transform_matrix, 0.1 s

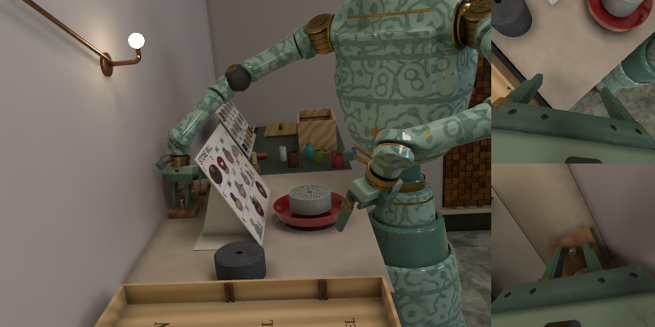R 495 -527 48, 19 8 -98, 36 -93 -1, 36. L 481 127 139, -12 -47 -87, -97 26 -1, 110. Base. Camera 1345 655 603, -67 -68 -30, -69 72 -10
right matrix: 0.912 0.362 0.193 0.495 0.352 -0.932 0.081 -0.527 0.210 -0.006 -0.978 0.048; gripper: 0.036
left matrix: -0.230 -0.966 -0.120 0.481 -0.842 0.259 -0.474 0.127 0.489 -0.008 -0.872 0.139; gripper: 0.110
base: 0.000 0.000 0.000

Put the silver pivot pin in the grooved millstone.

right matrix: 0.912 0.362 0.193 0.496 0.354 -0.932 0.073 -0.527 0.207 0.002 -0.978 0.048; gripper: 0.000
left matrix: -0.230 -0.966 -0.120 0.482 -0.841 0.259 -0.474 0.127 0.489 -0.008 -0.872 0.139
